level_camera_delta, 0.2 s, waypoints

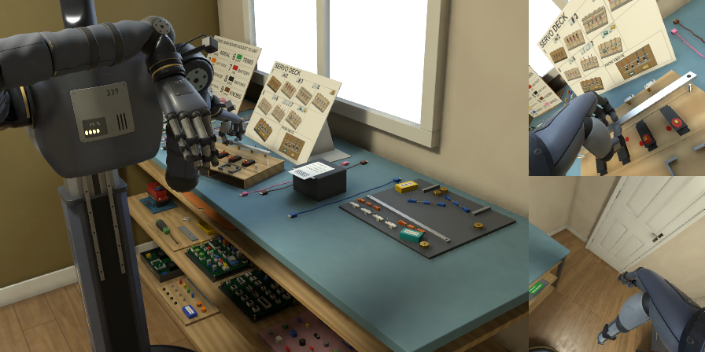R -140 376 998, 0 100 0, 52 0 -85, 96, tips 15 -12 123, 21 106 124, 4 106 125, -13 107 122, -28 104 102. L -135 667 1818, 0 100 1, -67 0 -74, 2, tips 18 -35 106, 18 -58 108, 6 -45 65, -10 -42 57, -22 -41 52. Base. Camera 1544, -2 40 92, 100 5 0

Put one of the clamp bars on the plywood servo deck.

R500500500 L500507499500500500498t500497498i501504498m500500500r500500500l501501501 B500500500
